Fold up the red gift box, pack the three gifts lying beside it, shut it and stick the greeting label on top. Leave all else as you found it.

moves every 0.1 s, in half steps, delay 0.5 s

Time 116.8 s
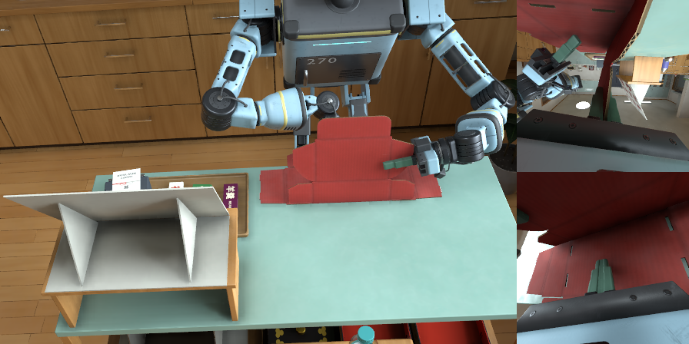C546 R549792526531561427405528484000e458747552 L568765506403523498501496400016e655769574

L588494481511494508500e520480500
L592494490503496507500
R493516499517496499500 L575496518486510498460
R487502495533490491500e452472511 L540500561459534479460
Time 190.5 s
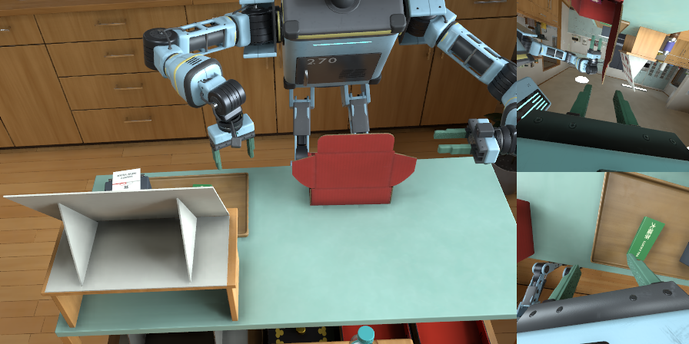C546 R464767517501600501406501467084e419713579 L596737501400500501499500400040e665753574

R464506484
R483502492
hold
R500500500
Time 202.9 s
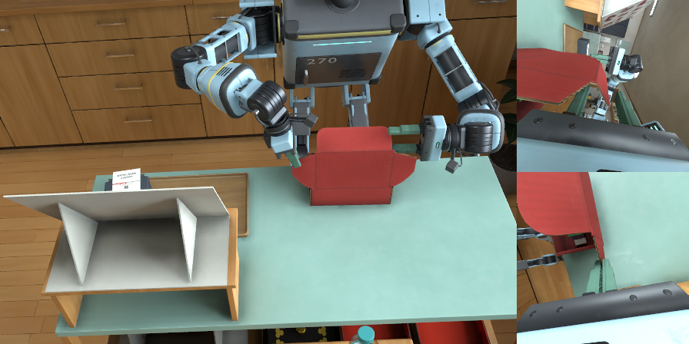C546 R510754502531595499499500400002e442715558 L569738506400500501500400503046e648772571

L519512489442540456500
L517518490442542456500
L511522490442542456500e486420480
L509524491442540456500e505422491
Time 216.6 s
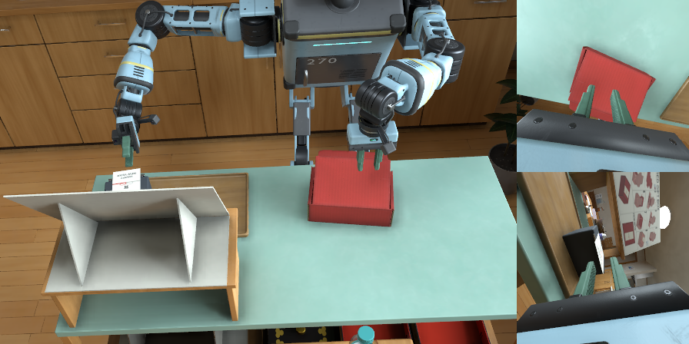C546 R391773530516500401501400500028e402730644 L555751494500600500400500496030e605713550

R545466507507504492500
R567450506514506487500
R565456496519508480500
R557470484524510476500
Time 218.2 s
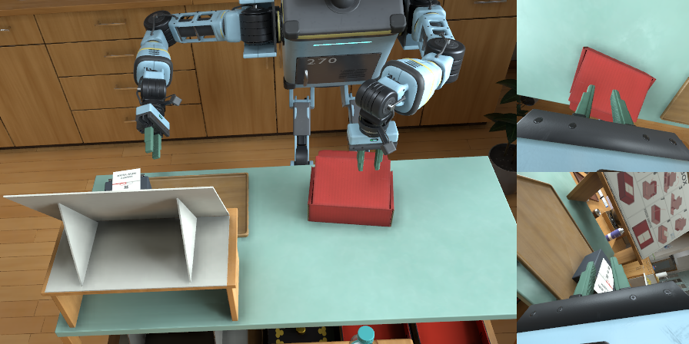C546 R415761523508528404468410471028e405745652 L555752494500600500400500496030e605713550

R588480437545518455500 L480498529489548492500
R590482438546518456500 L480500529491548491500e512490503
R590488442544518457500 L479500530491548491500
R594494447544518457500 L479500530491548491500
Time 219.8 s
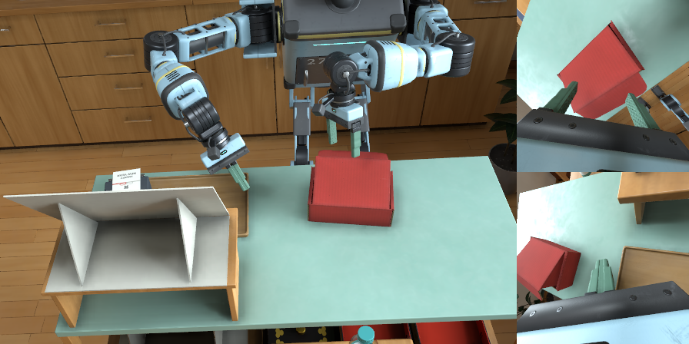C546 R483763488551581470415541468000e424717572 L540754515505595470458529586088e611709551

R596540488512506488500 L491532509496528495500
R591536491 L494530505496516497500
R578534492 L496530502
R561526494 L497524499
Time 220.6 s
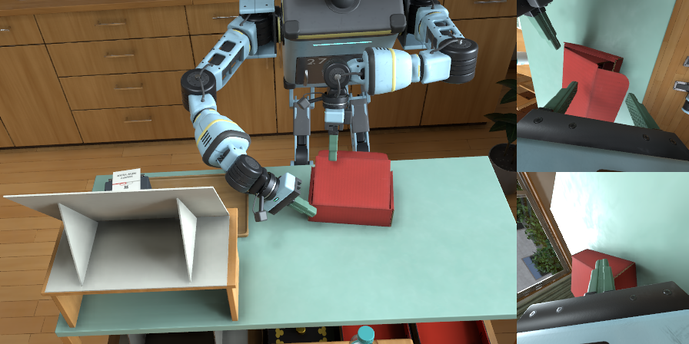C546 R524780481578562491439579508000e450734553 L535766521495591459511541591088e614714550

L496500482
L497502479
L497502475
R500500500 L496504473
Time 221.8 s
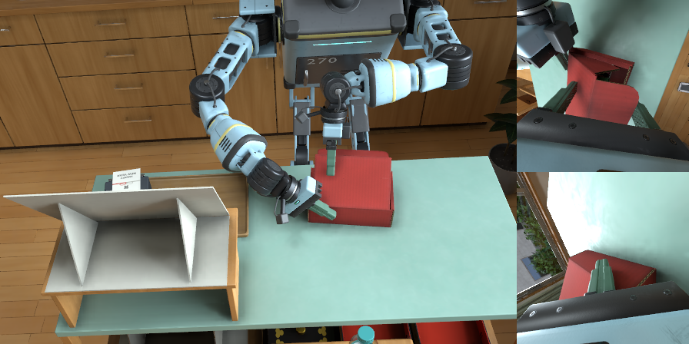C546 R533783482578562490439579508000e451736553 L533768510495592461511540591090e610718549

hold
hold
hold
L501496506
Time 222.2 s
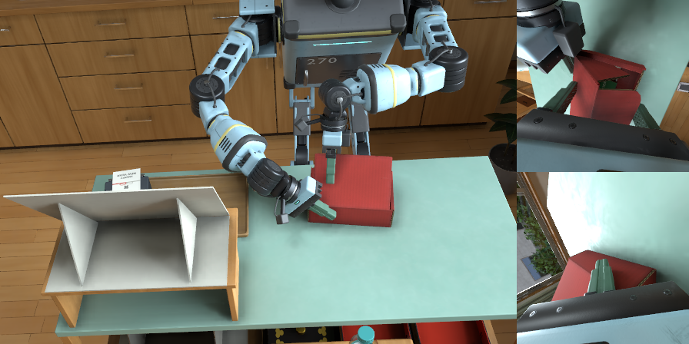C546 R533783482578562490439579508000e451736553 L533770506495593464512537592089e608719549

L500488515499498498500e504482503
L502478519500498500500
L502476519504500500500
L503480516508500498500
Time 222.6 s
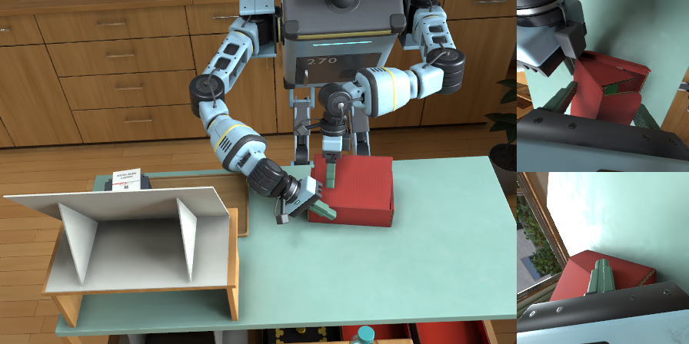C546 R533783483578562490439579508000e451736553 L533771504495594467512534593089e607720549

L500488509
hold
hold
L500500500
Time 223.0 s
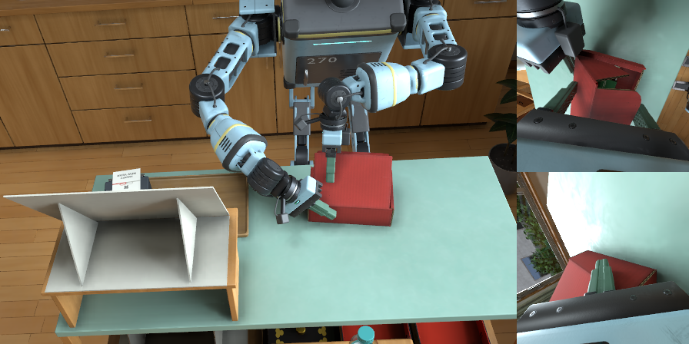C546 R533783483578562490439579508000e451735553 L533767508496594467511533594089e608717549

hold
hold
L501498502502500499500
R501500502 L501482513511500499500
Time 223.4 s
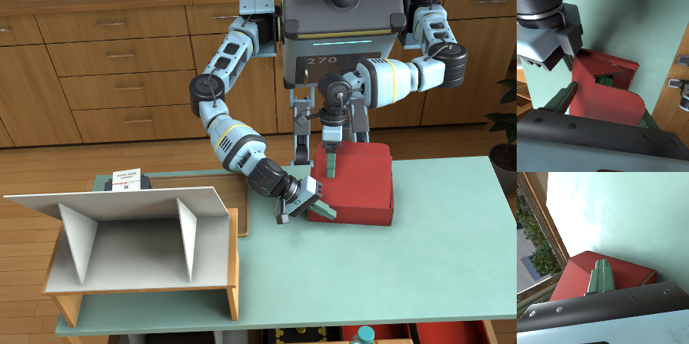C546 R533783483578562490439579508000e451735553 L533765509497595469511531594088e608716549

R499500503500498500500 L500466524520500500503
R499498503 L502456528531500496500
L503456525540500495495
L500458520538500496500
L500462515530500497486
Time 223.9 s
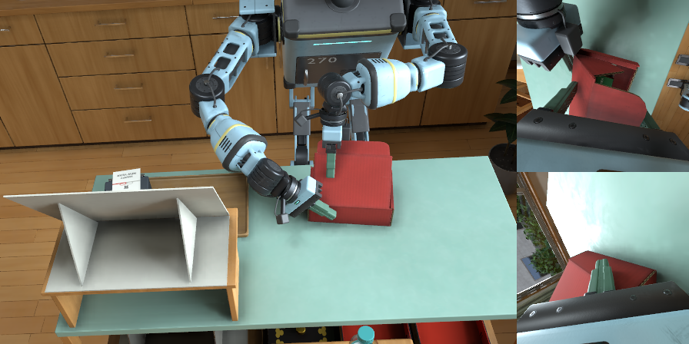C546 R533783483578562490439579508000e451735553 L533765509497595470511530595088e608716549

L500476500513500499500
L499488487494500501481
L498498481477500502500
L500502480466500503483e530486499
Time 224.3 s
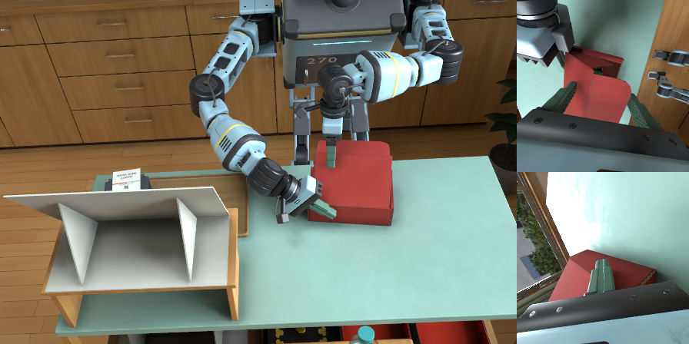C546 R533783483578562491439579507000e451735553 L534756515499600495512505599086e601713550

L501506488470500503500e533488500
L501510497478498504500
L500514500481498502500
L499516498481500502500
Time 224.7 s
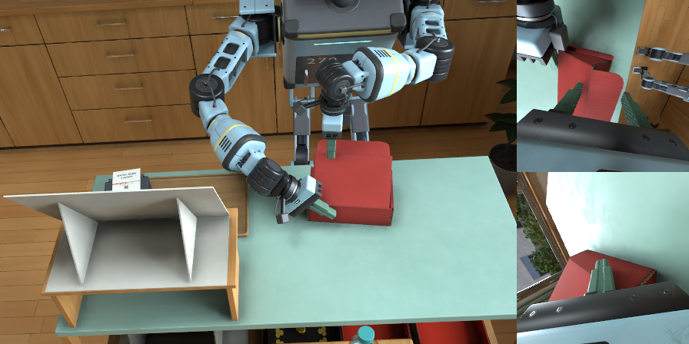C546 R533783483578562491439579507000e451735553 L533751515500600502512498599063e599711551

L500524496478500501500
L499532494475500503500
L498536492479500503500
L500536491486500502500
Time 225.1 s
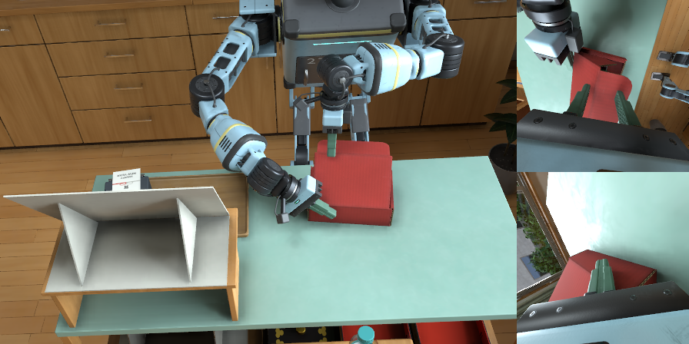C546 R533783483578562491439579507000e451735553 L533753512497598479511521597046e606710551

L499536489491500500500
L499532489496500500500
L498520492
L500508496
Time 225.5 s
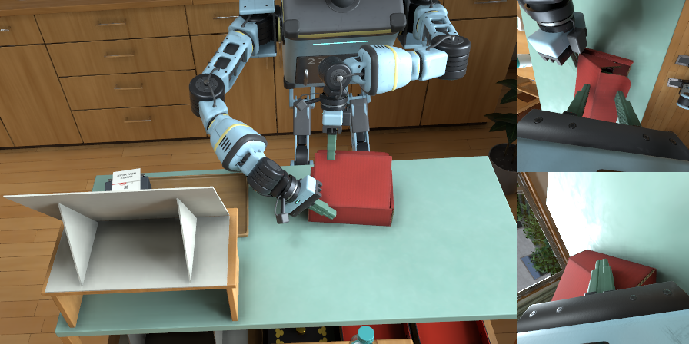C546 R533783483578562491439579507000e451735553 L533757512496594465511535593046e609711550

hold
hold
L501512497
L501524497e499506498
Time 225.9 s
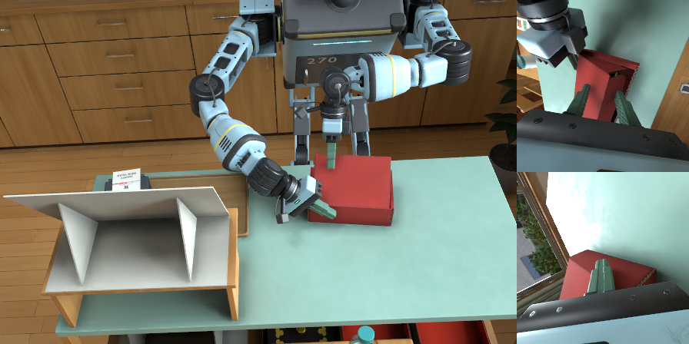C546 R533783483578562491439579507000e451735553 L533764510495591458510542590046e611715550

L501530502e502508499
L501528506502498499500e502510499
L501522513514498498500
L502516519529500495518
L503514525531500496500
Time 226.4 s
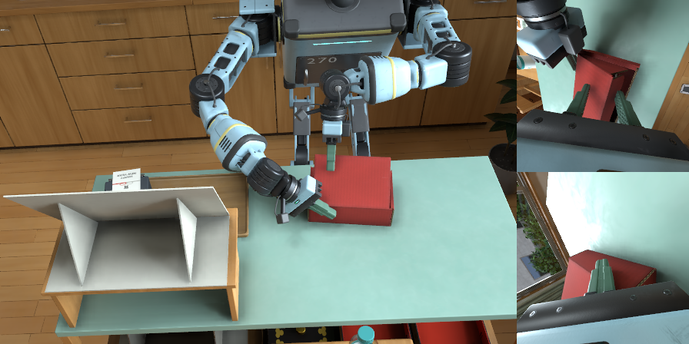C546 R533783483578562491439579507000e451735553 L533766510495591458510542590046e611715549

R499500498 L503516525526500499526
R499500489 L502520519515500500500
R492498482 L502524510506500499500
R457484489500498500500 L501526506
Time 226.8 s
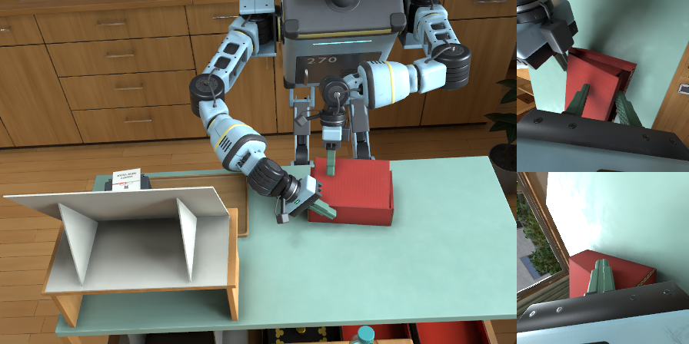C546 R533783483578562491439579507000e451735553 L533771512496593464510536593049e610718549

R421466502 L500524504
R403454510 L499518503
R403458514496500502500e438472529 L501514502
R404458516482494513500
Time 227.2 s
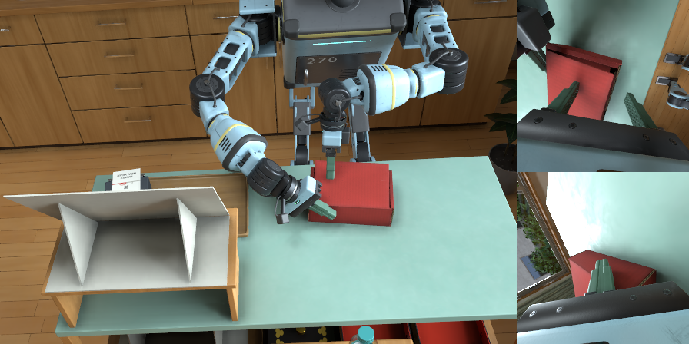C546 R533783482578562491439579507000e453736552 L534775516497598479511521597083e609721549

R402460522464486528500 L501502502
R403462528455482536500 L501486502
R404464532452482540528e428456567 L500466500e499476503
R403466534451482541500e430462572 L501452497502496499500
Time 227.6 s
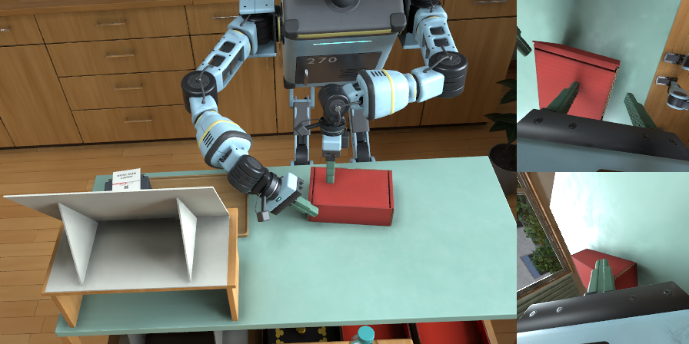C546 R519777482578562491438579507000e444734556 L534778517497598479511521597083e609723549

R405466538450482539500e435472579 L504452494502488499500
R404468540452482538500 L509456487504470503500
R407470541452482540500 L514456478504452505500
R405472542452482540500 L517462474507444506500
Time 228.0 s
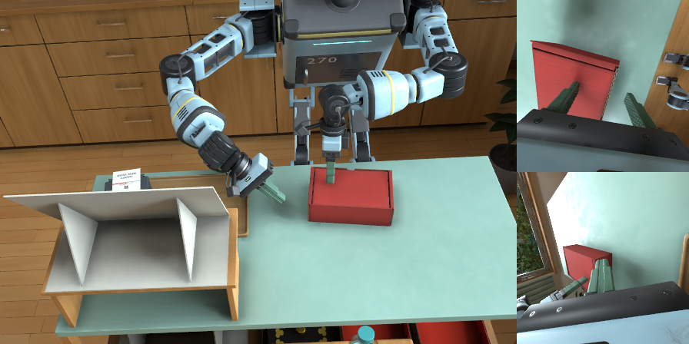C546 R495767488565573480424562481000e425723570 L534777517497598479511521597082e609721549

R412476539455484536500 L517468474507448506500
R446486525471490523500 L512482483504468503500
R482496508e491518519 L504494494500488500500e497498499
Re500520496 Le497500499
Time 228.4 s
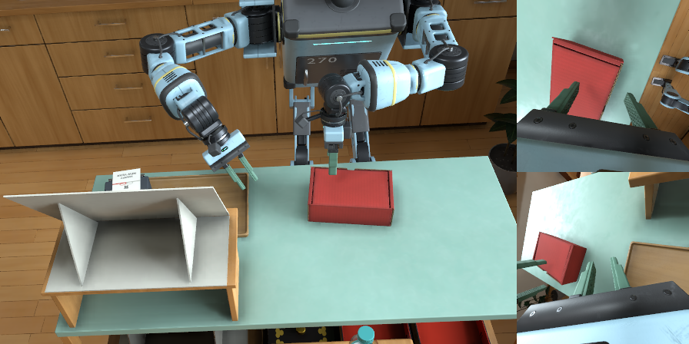C546 R475760496547578459416525452028e411720589 L535767515499598481495519598082e608716549

Re501520493 Le499500498
R500500500e500518496 Le499498498
hold
hold
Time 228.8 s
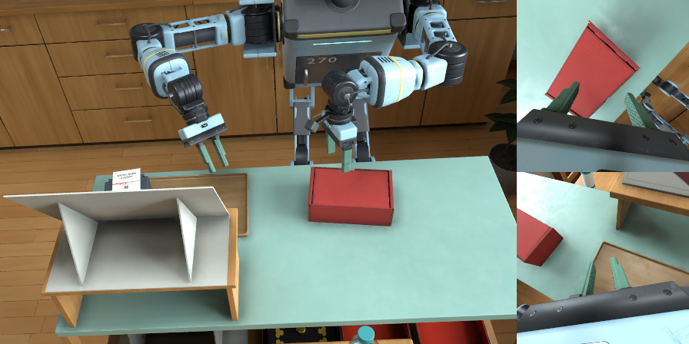C546 R460756503535573442419493442028e405723603 L538761511502599485465515592082e607715550

hold
hold
hold
hold
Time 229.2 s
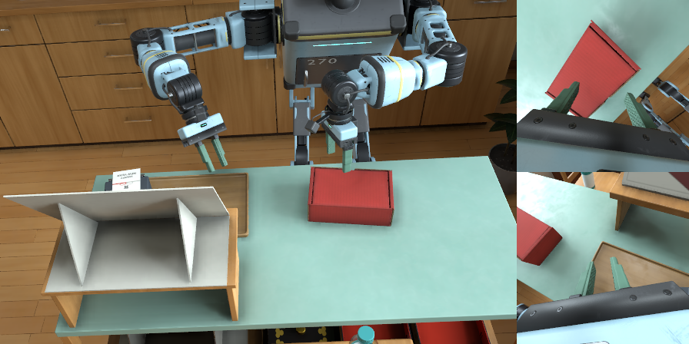C546 R460756503535574442419493442028e405727602 L538761511502599485464515592082e607715550

R500502500e507564488 Le499500498
Re507576488
R495508503502502499500e508576489
Re509568491
R492504502e508552494
Re511542490
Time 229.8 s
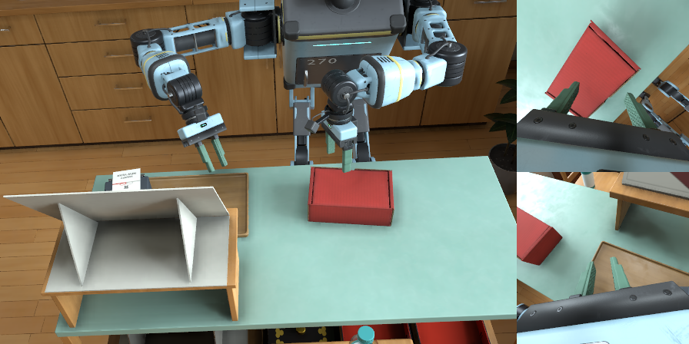C546 R460756503535574442419493442028e405727602 L538762511502599485465515592082e607715550

R500500500e511536490
Re513540490
Re517544485
R500500500502500499500e521546484
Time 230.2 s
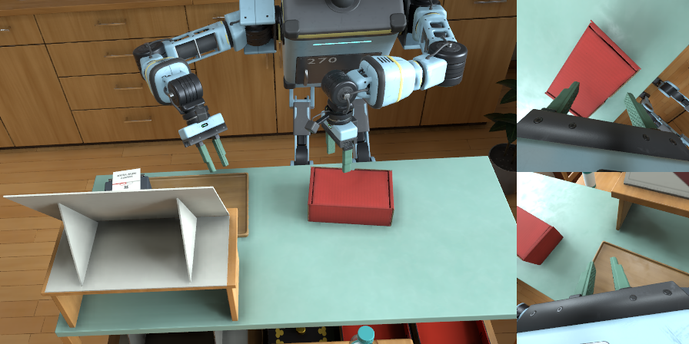C546 R461756503535574443419493441028e407738599 L538762511502599485465515592082e607715550

Re525548482
R500502500e528550480
Re532552478
R500502500e537552476
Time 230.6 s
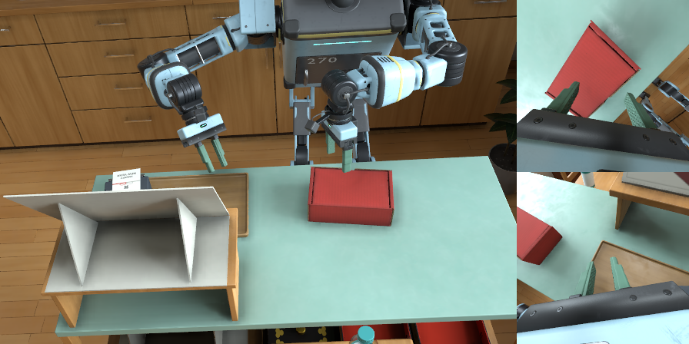C546 R460756503535574442419493441028e409747598 L538762511502599485465515592082e607715550

Re542550476
R500502500e544546475 L502500499500500500460
R471500514485496511500e513536514 L508494489503482501460
R431494532466488527500e476526571 L518482476506460504460
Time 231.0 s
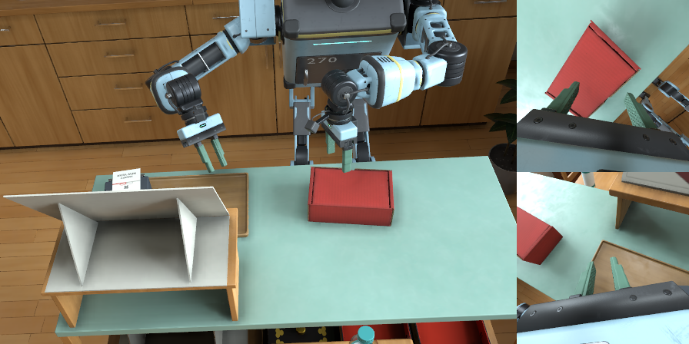C546 R460756503536574443419493441028e416760592 L538762511502599485465515592082e607715550

R404492545453482537500e471534602 L521474468507446506470
R401498548450482539500e486548608 L523476465504442505500
R405510547450482539500e506560608 L525480464506444504500
R407516546452482538500e525562601 L525480464507444506500
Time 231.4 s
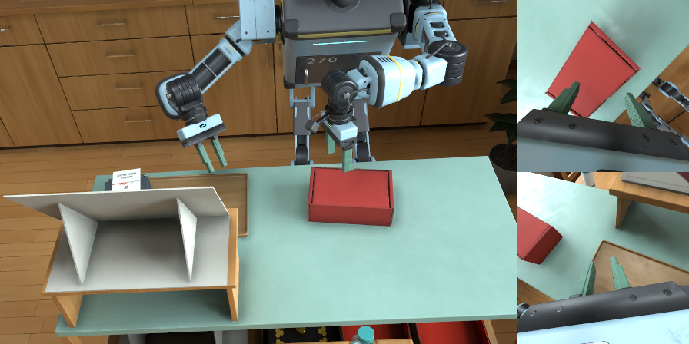C546 R460756503536574442419493441028e423768588 L538761511502599484465515592074e607714550

R407520546452482538500e541562587 L525482464505444506500
R407522546452482538500e548558575 L525486464504444505500
R409526542453484537500e539542565 L524488467506450504500
R415524540455484536500 L520490471506458504500
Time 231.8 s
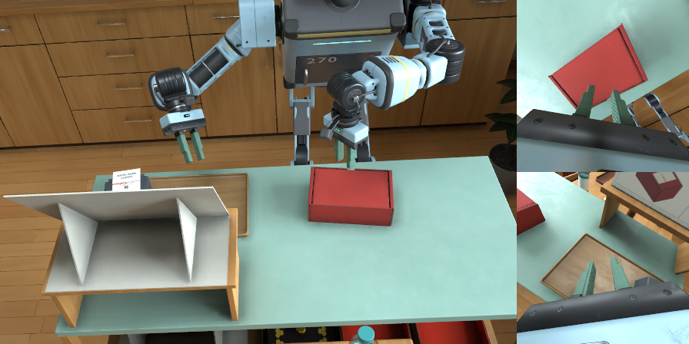C546 R440755513526558423435451442028e420779613 L543757503503600491430509571030e605713550

R419526535457484536500 L515492475504466503500
R420530527456484534500 L511494482501474502500
R421536519456484534500e524520462 L509496487501482502500
R429540509466488527500e517512441
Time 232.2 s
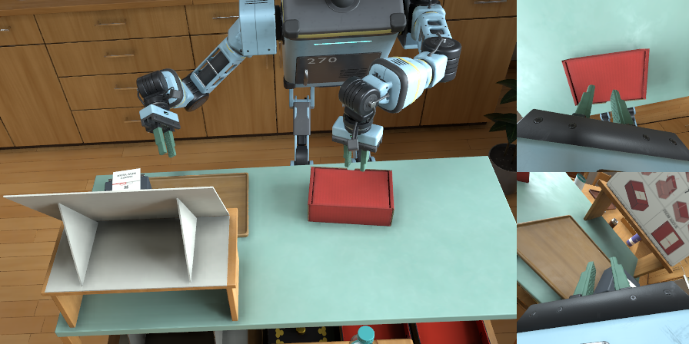C546 R420759523525534409461418459028e429791630 L549753496502600497407503536030e601712551

R439542498476492520500e500496447 L501500497500498500500
R455536493487496510500
R470528492
R486516493501500502500
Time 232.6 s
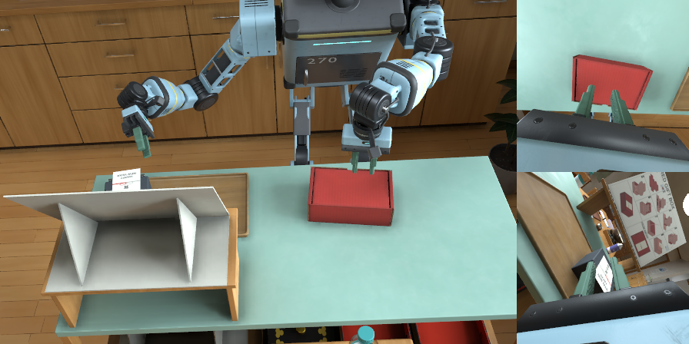C546 R404764529529513405484403482028e433794632 L552752491500600500401500515030e598711551

hold
hold
hold
R506498480
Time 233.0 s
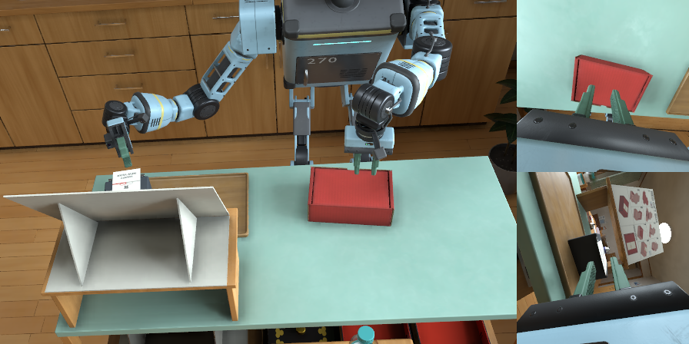C546 R389773529534499406499400501028e433794621 L552751490500600500401500511030e597711551

R512496459
R514496454
R513498461
R510498473
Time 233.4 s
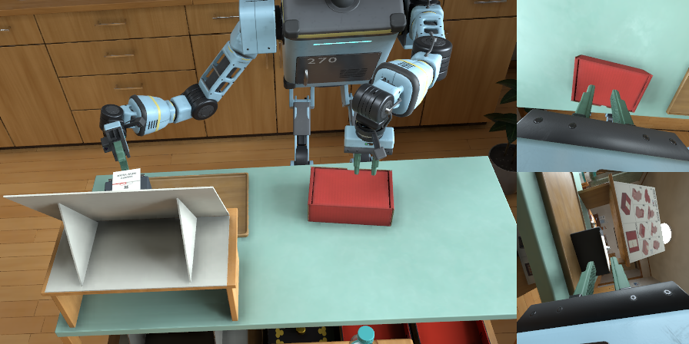C546 R388774529534500406500400500028e433794621 L552751490500600500401500511030e597711551

R507498481500500500472
R502498490
hold
hold
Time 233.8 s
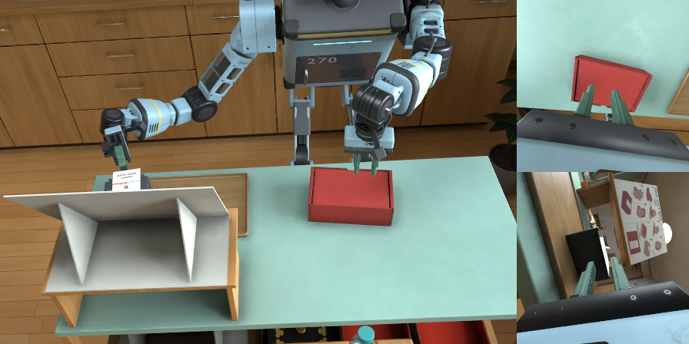C546 R391773521534500406500400500028e433793616 L552751490500600500401500511030e597711551

hold
hold
hold
R500498500
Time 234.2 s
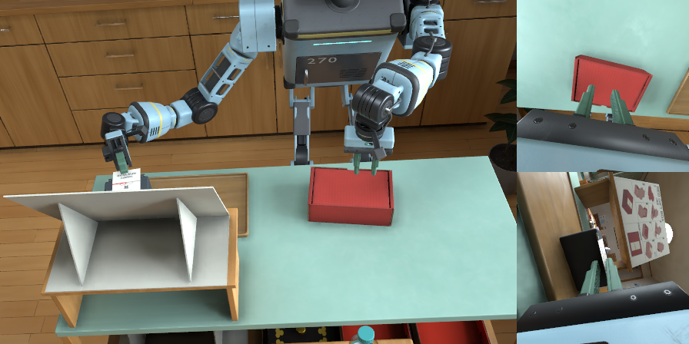C546 R392772518534499406500400501001e433793614 L552751490500600500401500511030e597711551

R500486500
R502466499
R508450498
R536432492
R566422480
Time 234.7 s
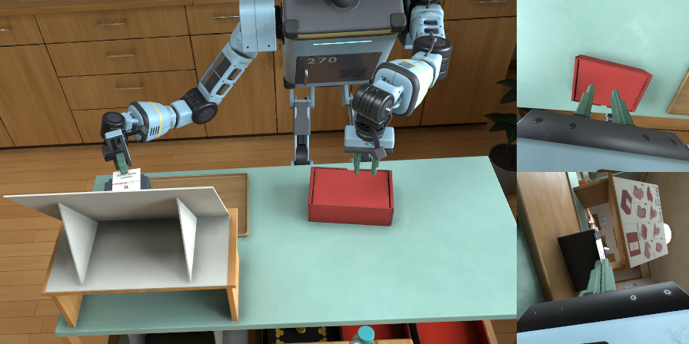C546 R392772518534499406500400501000e433793614 L552751490500600500401500511030e597711551

R595436471502504499500
R612456465504506500500
R621474466508508498500
R623480471511508499500e529520495
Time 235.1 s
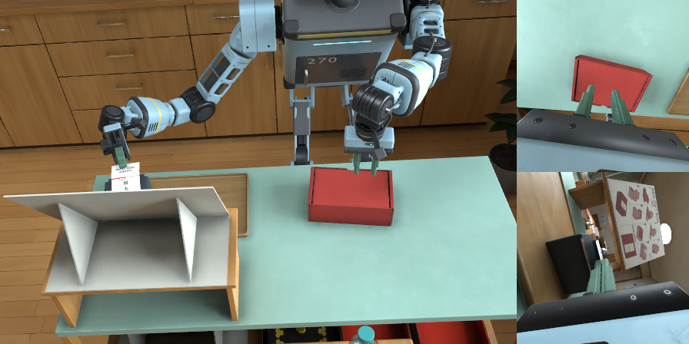C546 R395762517534500406500400500000e432792614 L552751490500600500401500511030e597711551

R629486477514508498500e530518488
R628488482517508499500e527512478
R627492489517508499500e532510470
R628496495517508499500e539512460
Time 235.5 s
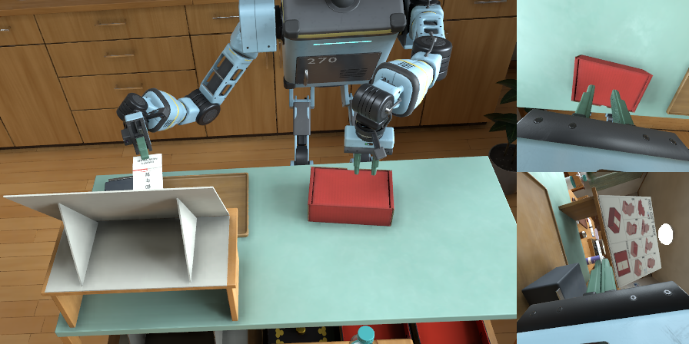C546 R415752511532502405500400498000e435794614 L553751490500600500401500511030e597711551

R630498499515508500500e549512455
R631500501513508500500e559512451
R631504503507508501500e572514455
R630508503504508503500e584520467
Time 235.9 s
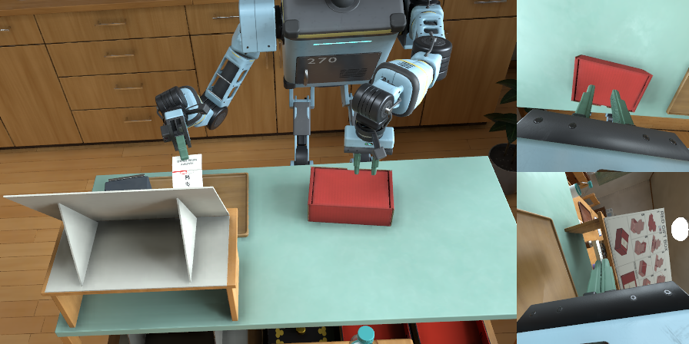C546 R447749506525514404498401485000e443798610 L552751490500600500401500511030e597711551

R630512505497508504500e596522484
R630518508493506503500e603524507
R629526511489506505500
R627528511485508505500
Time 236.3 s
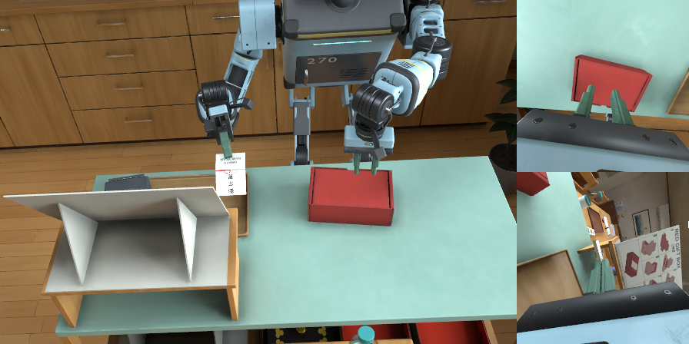C546 R475749507519522404497403477000e456802600 L552751490500600500401500511030e597711551

R626532514482510504500
R624534515482508504500
R612530514484504503500e580506562
R598526512486500502500
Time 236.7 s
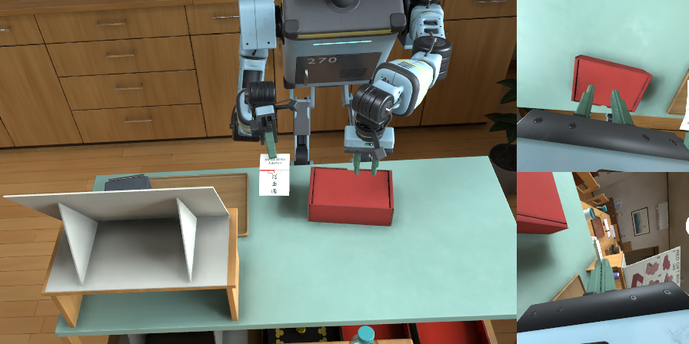C546 R500752508514519403497402480000e472805599 L552751490500600500401500511030e597711551

R573520510488500503500
R549514506492500502500e518500514
R526508503
hold
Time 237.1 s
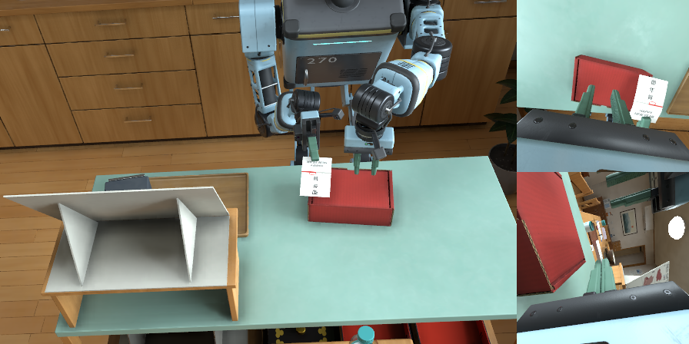C546 R529759511508506400499400494000e497810614 L553751490500600500401500511030e597711551

hold
hold
hold
hold
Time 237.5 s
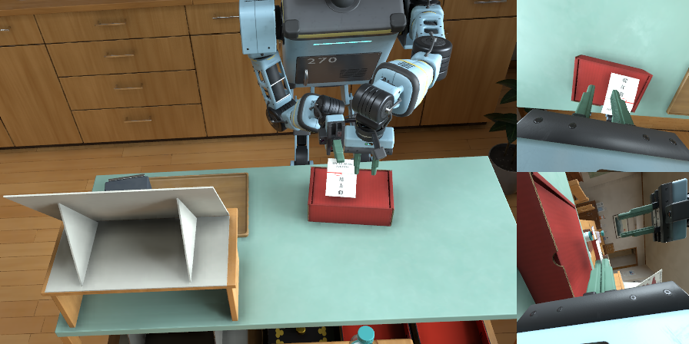C546 R541762513508500400500400500000e503809618 L552751490500600500401500511030e597711551

R499500498
hold
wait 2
R500516500 L477524502
R502532499500498500500 L454548506
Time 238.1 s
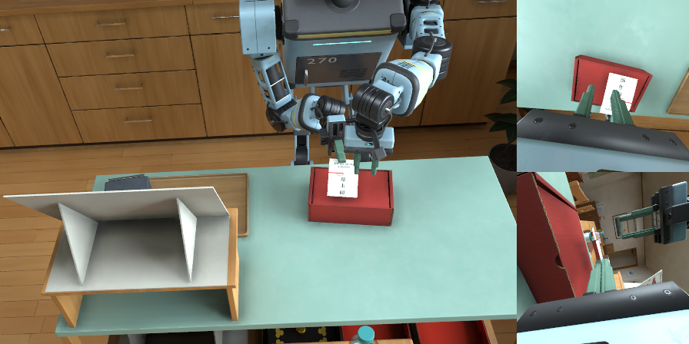C546 R541763513508500400500400500000e503809618 L552751490500600500401500511030e597711551

R502538499 L449564509
R500532500 L459564506
R500526500 L471564505e479528499
R500518500 L481558502e488524499
L491544500
